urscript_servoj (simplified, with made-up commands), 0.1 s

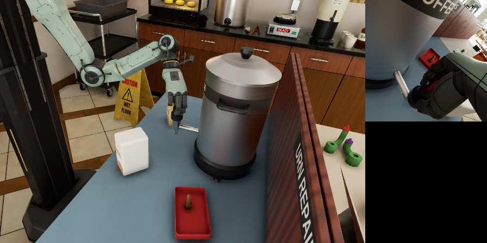R joints -21 21 100 -38 -107 61, 624 88 194, 1 0 -100, 56 -83 0, 31, tips 19 30 148, 31 80 149, 8 80 150, -13 51 68. Torso joints 776. Camera 902 -739 726, -24 79 -56, 94 34 7
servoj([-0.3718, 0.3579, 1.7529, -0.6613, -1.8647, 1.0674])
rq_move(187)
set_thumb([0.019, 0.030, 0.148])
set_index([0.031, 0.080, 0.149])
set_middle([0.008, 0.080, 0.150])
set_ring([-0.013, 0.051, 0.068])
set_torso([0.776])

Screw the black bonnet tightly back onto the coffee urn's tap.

servoj([-0.3737, 0.3629, 1.7460, -0.6645, -1.8677, 1.0664])
rq_move(185)
set_thumb([0.020, 0.030, 0.148])
set_index([0.031, 0.081, 0.149])
set_middle([0.008, 0.081, 0.149])
set_ring([-0.013, 0.050, 0.069])
